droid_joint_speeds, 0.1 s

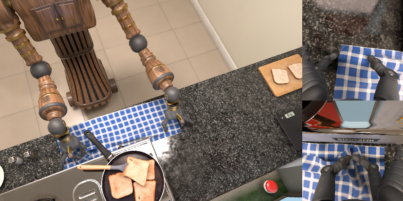R joints 26 -9 77 -3 -74 86, 709 -139 37, 49 10 -86, 12 -99 -5, 1, tips 0 -13 145, 23 100 131, 0 6 147, -23 96 135. L joints 33 16 63 19 -68 82, 739 381 27, 49 -2 -87, 0 -100 3, 79, tips 0 49 145, 23 -102 129, 0 -48 147, -23 -101 131. Torso joints 828. Camera 976 58 1257, -32 20 -93, 37 93 7

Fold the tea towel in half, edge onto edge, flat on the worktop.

[0.01, 0.00, -0.02, 0.00, 0.00, -0.01, 1.00, 0.000, 0.000, 0.000, 0.000, 0.000, 0.000, 0.000, 0.000, 0.000, 0.000, 0.000, 0.000, 0.02, 0.00, -0.09, 0.00, 0.06, -0.02, 0.37, 0.000, 0.000, 0.000, 0.000, 0.000, 0.000, 0.000, 0.000, 0.000, 0.000, 0.000, 0.000, -0.001]
